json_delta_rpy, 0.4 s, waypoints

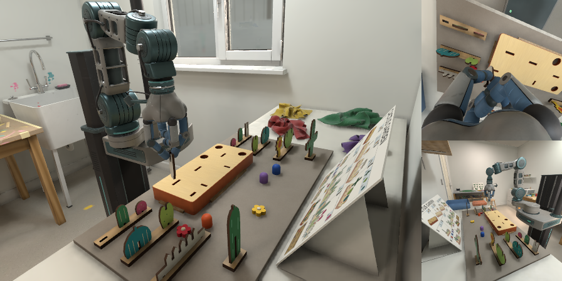R 404 -247 190, -1 -2 -100, 48 88 -2, 1, tips 0 -10 157, -23 0 96, 0 10 158, 16 0 126. Base. Camera 839 -701 477, -51 76 -39, 84 53 -6

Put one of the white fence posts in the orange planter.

{"arm": {"position": {"x": 26.0, "y": 61.9, "z": -22.5}, "rotation": {"roll": 0.2, "pitch": 0.2, "yaw": 20.8}, "grip": 0.00, "thumb": {"thumb_x": 0.0, "thumb_y": 6.1, "thumb_z": -3.2}, "index": {"index_x": -0.7, "index_y": 0.0, "index_z": 2.9}, "middle": {"middle_x": 0.0, "middle_y": -9.8, "middle_z": -5.4}, "ring": {"ring_x": 3.4, "ring_y": 0.0, "ring_z": -4.6}}}
